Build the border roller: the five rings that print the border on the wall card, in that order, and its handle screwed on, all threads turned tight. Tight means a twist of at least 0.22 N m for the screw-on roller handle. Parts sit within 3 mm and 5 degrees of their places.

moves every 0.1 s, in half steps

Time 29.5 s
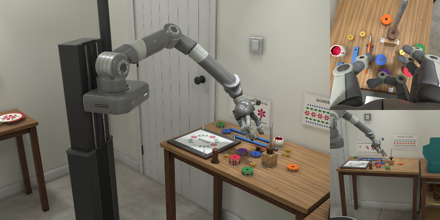C519 R605680669540585465435500424071t500452676i530555678m500546678r470475619e501560706

R501514503500482500500
R500520504502474501500
R499524506502468501500
R499524506502466501500
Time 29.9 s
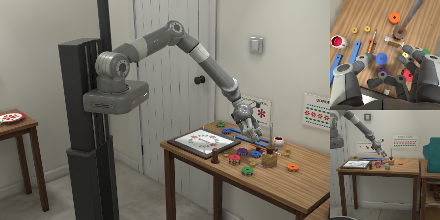C519 R605684670545585473450500413071t500452676i530555678m500546678r470475619e505556701

R499526506502466501500
R501526507502466501500
R501524507502468501500
R499520506502470501500
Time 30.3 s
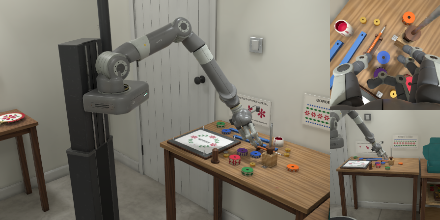C519 R606690672550585486474500404071t500452676i530555678m500546678r470475619e513551690

R500514504502478501500
R501510503502486501500
hold
R500500500500498500500
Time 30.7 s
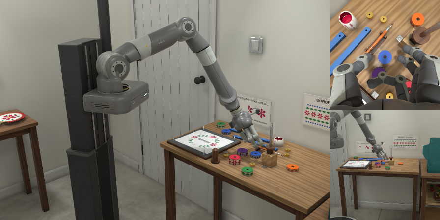C519 R606692673551586493485500401071t500452676i530555678m500546678r470475619e517550682

R500500500
hold
hold
hold
R501516498
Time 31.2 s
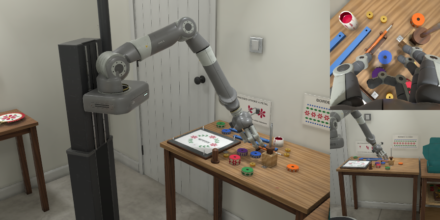C519 R606692673551586493486500401071t500452676i530555678m500546678r470475619e517550682

R502534496
R505550496
R504556497
R501546498
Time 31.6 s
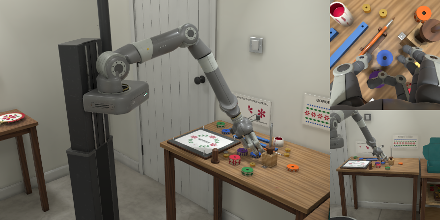C519 R607702673551586493486500401070t500452676i530555678m500546678r470475619e520558682

R500528500
R501514498
hold
R498500499
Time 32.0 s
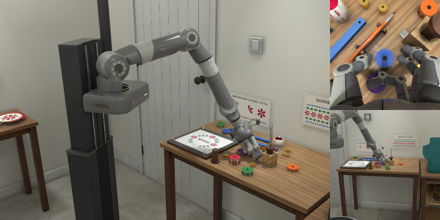C519 R607706673551586493486500401071t500452676i530555678m500546678r470475619e521562682

hold
R500500500
hold
Rt500510500m500489500
hold
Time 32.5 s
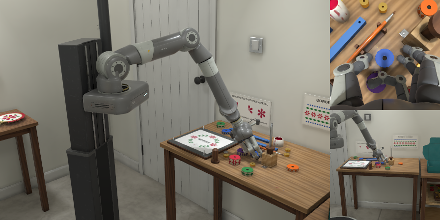C519 R607706673551586493486500401063t500455676i530555678m500542678r470475619e521562682

Rm500490500
Rt500504500m500490500
Rm500492500
Rt500502500m500490499
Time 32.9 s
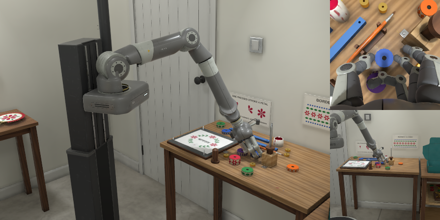C519 R607706673551586493486500401051t500460676i530555678m500534679r470475619e521562682

Rt500504499m500488498
Rt500506499m500487497
Rt500507498m500486496
Rt500509498m500486496
Rt500511497
hold
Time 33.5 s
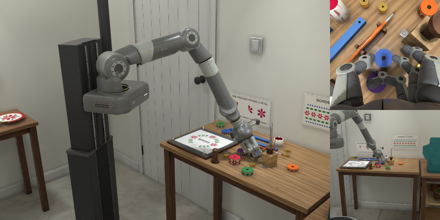C519 R607706673551586493486500401047t500460676i530555678m500531678r470475619e521562682

hold
R500482500
R499462497
R493436492
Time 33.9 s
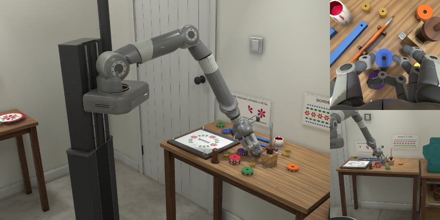C519 R607702672551586493486500401047t500461675i530555678m500531678r470475619e520558682

R488416485500498500500
R481404476500494500500
R474402468499492502500
R473402466499492502500
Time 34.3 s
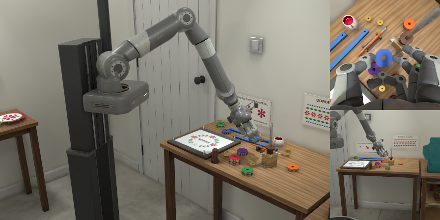C519 R602679666552586495490500400047t500461675i530555678m500531678r470475619e516538675

R475404462502492501500
R485402463502492501500
R500402462499492502500
R518410466499492502500
